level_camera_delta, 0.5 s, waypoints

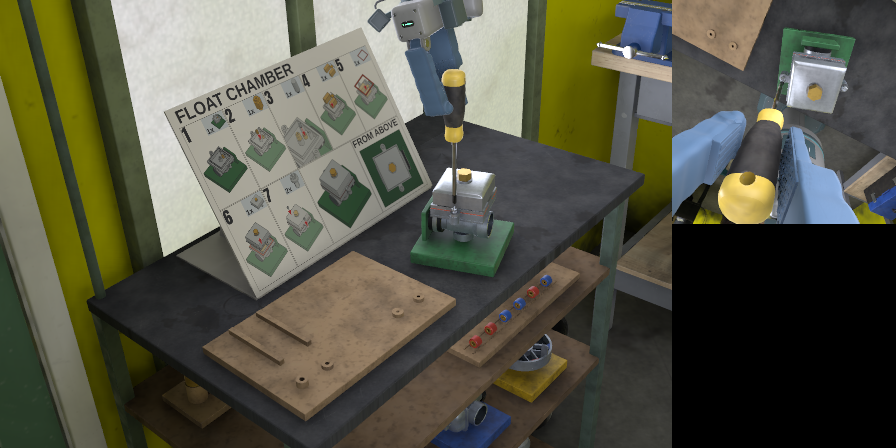R 129 479 1095, 24 96 -17, 53 2 85, 32. Base. Camera 745, -3 52 85, 100 7 0

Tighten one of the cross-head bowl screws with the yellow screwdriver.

R502502501500500500468 B500500500
